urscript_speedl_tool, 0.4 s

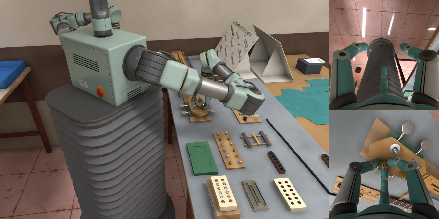R 173 655 1035, -6 100 0, -16 -1 99, 17, tips 0 -16 146, 14 9 146, -14 9 146. L -283 521 1396, 1 100 0, 76 0 64, 80, tips 0 48 147, 42 -24 146, -41 -24 146. Base. Camera 709, -1 55 84, 100 2 0

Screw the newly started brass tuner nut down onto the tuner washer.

speedl(in_tool([-0.001, -0.002, 0.000, 0.00, 0.00, 0.01]), a=5) # right
rq_move(209) # right
set_thumb([0.000, -0.009, 0.003]) # right
set_index([0.009, 0.004, 0.003]) # right
set_middle([-0.008, 0.003, 0.000]) # right
speedl(in_tool([0.000, 0.000, 0.000, 0.00, 0.00, 0.00]), a=5) # left
rq_move(111) # left
set_thumb([0.000, 0.000, 0.000]) # left
set_index([0.000, 0.000, 0.000]) # left
set_middle([0.000, 0.000, 0.000]) # left
set_base([0.000, 0.000, 0.000])
